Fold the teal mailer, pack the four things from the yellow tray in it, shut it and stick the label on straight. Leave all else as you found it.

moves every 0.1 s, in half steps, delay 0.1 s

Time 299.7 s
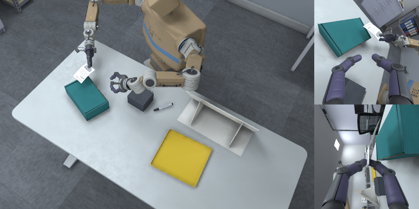C559 R421864524508507401502600507000t500495645i500507646e421838645 L454848487437564545492438578025t500521646i500480646e554805470

R517502404504518497500 L420550464507458490500
R516512408505518494500 L418552463507458490500
R511528441515512483500 L423548463505460489500
R505540471523506471500 L425546466505460489500
R502542492524502469500 L433540472504464491500
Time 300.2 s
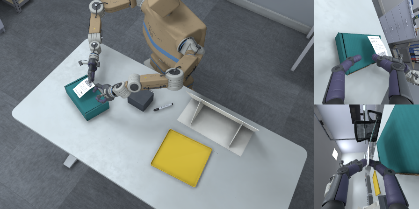C559 R424867503497513401510599513000t500495645i500507646e425841627 L434861477432568528462435566025t500521646i500480646e538811475

R500536500518500476500 L448530479503472495500
R501520503511500487500 L472514489501484498500
hold
hold
hold
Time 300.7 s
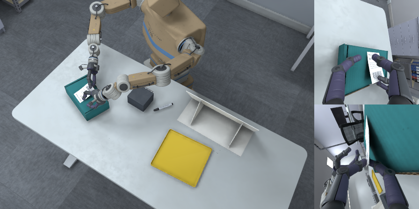C559 R424876502500527404527593526000t500495645i500507646e426841624 L422869472431571516447436555025t500521646i500480646e525815483

hold
L503498504
R501496503
R500496504
hold
hold
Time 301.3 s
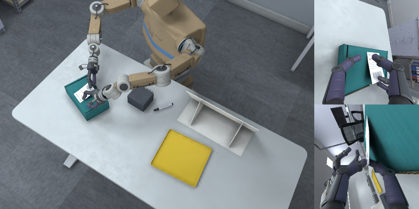C559 R424876502500527404527593526000t500495645i500507646e426840625 L422868472431571516447436555025t500521646i500480646e525816483

hold
R502500501505500494500 L488500525
R502504501511500486500 L471500551
R500504500512498484500 L459500567
R501504503512498484500 L457500570
R502504501512498484500 L459506571
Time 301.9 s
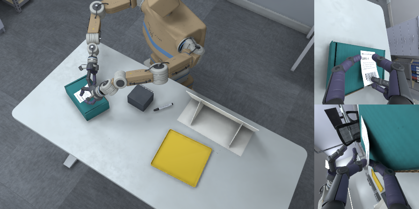C559 R424877502504533406535588532000t500495645i500507646e426838623 L416869482431571516447436555025t500521646i500480646e519816490

R502504501511500486500 L462510564
R502500501507500490500 L478522541
L492530521
L502528505
L504520500
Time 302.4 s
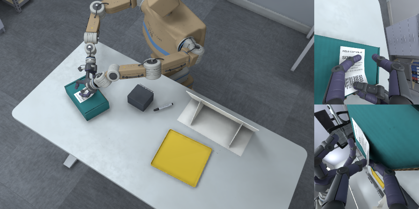C559 R424878502507539408543582538000t500494645i500506646e427837622 L408875493431571516447436555025t500521646i500480646e513820496

L506516501
L505518503
L505520503
L505524503
L503522504i500495502
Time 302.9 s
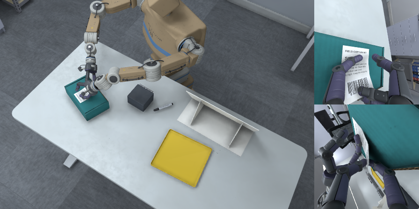C559 R424878502507539408543582538000t500494645i500506646e427837621 L409879492431570515447436555020t500521646i500485645e513823495

Li500491503
Li500488504
Li500486505
Li500484505
Li500483505
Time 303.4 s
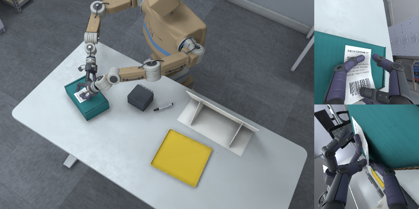C559 R424878502507539408543582538000t500494645i500506646e427838621 L409880492431571514446437556017t500521646i500488645e513823495

L501516507i500481504
Rt500506497i500489495 Li500480504
Rt500502499i500496498 Li500479504
Rt500499500i500501500 Li500478505
Rt500497500i500503500 Li500477505
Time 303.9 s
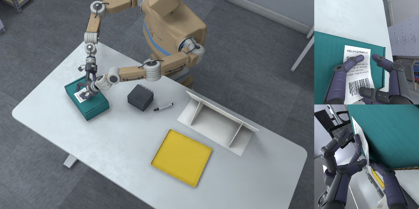C559 R424878502507539408543582538000t500494645i500507646e427838621 L409879492431571514446437556018t500521646i500486645e513823495

Rt500495500i500505500 Li500476505
Rt500491500i500509500 Li500474505
Rt500493501i500510501 Li500473504
R502500501i500510501 Li500472504
Ri500510501 Li500471504
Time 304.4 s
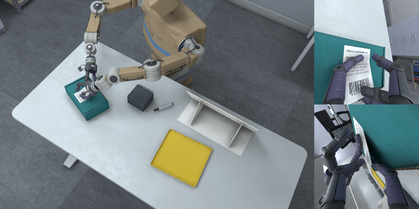C559 R424878502507539408543582538010t500485646i500512646e427837621 L409879492431571515447436556020t500521646i500485645e513823495

Rt500499500i500510501 Li500471504
R503500504 Li500470504
Ri500510502 Li500469504
Li500468504
Ri500509502 Li500467504
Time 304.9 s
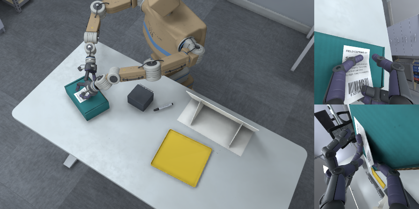C559 R424877502507539408543582538015t500484646i500515646e427837621 L408879492431570515447436556021t500521646i500484645e513823495

Li500467504
Ri500508502 Li500466504
Li500465504
hold
Li500464504
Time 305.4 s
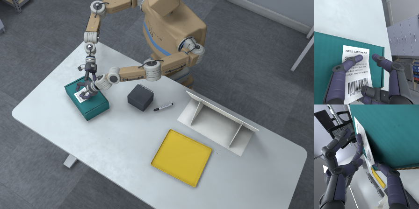C559 R424877502507539408543582538016t500484646i500517647e427837621 L408879492430570515447436556021t500521646i500483645e513823495

R507504503 Li500463504
R508504506i500506501e499496502
R512504508 Li500462504
R514502509i500506501 Li500461504
R513504511
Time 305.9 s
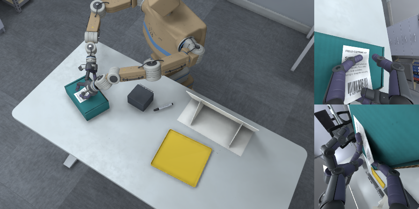C559 R425877503507539408543582538016t500484646i500516647e427836622 L408879493430570515447436556022t500521646i500483646e513823495

R510504507 Li500460503
hold
R505504503
Li500460503
hold
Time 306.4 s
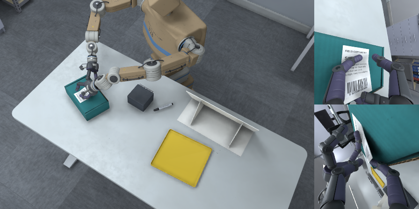C559 R426877504507539408543582538015t500484646i500516647e426836623 L408879493430570515447436556022t500521646i500482646e513823495

Li500459503
R507504503
R510504507
R514504509 Li500458502
R514502509
R514502511
